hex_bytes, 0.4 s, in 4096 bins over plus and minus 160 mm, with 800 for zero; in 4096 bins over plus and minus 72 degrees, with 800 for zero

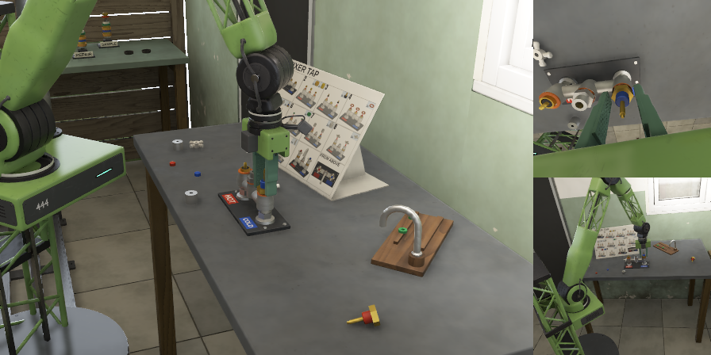R -1 542 1175, 0 100 -1, 47 0 -88, 37. Base. Camera 616, 0 40 92, 100 0 0

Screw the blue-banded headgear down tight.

8038048017FD805414A44800800800
